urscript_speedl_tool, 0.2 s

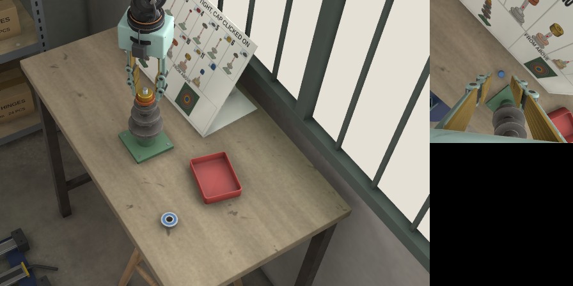R -88 1291 1211, 0 100 0, 96 0 -28, 51. Camera 1379, 6 78 62, 100 -7 0

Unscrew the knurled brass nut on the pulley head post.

speedl(in_tool([-0.030, 0.009, -0.222, -0.01, 0.01, 0.62]), a=5)
rq_move(181)
